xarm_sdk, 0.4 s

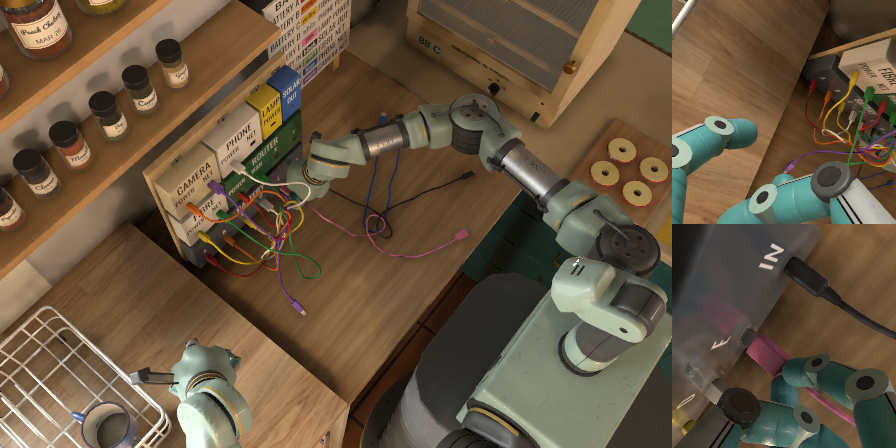R 656 -79 55, 38 6 -92, -92 -7 -38, 12, tips 0 28 99, 7 4 144, -6 3 144. L 485 338 298, 58 -27 -77, 70 -32 64, 41, tips 0 -29 102, 24 -14 147, -25 -14 146. Base. Camera 148 435 1333, 27 -36 -89, -77 -64 2
right.set_servo_cartesian([656.2, -78.6, 54.8, -157.4, 1.4, -84.9])
right.set_gripper_position(75)
right.move_thumb(0.0, 28.0, 99.3)
right.move_index(7.1, 3.9, 144.3)
right.move_middle(-5.7, 3.3, 144.4)
left.set_servo_cartesian([485.2, 337.7, 298.2, 140.2, 0.0, 65.4])
left.set_gripper_position(246)
left.move_thumb(0.0, -28.7, 102.2)
left.move_index(24.5, -14.5, 146.6)
left.move_middle(-24.8, -14.2, 146.2)
base.move(0.0, 0.0, 0.0)

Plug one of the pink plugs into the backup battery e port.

right.set_servo_cartesian([661.0, -78.2, 53.7, -157.5, 1.5, -84.9])
right.set_gripper_position(0)
right.move_thumb(0.0, 27.9, 99.4)
right.move_index(-0.5, 3.7, 140.5)
right.move_middle(1.8, 1.6, 140.0)
left.set_servo_cartesian([485.1, 337.7, 298.2, 140.2, 0.0, 65.4])
left.set_gripper_position(245)
left.move_thumb(0.0, -28.6, 101.7)
left.move_index(24.2, -14.4, 146.5)
left.move_middle(-25.3, -14.5, 146.0)
base.move(0.1, 0.0, 0.0)
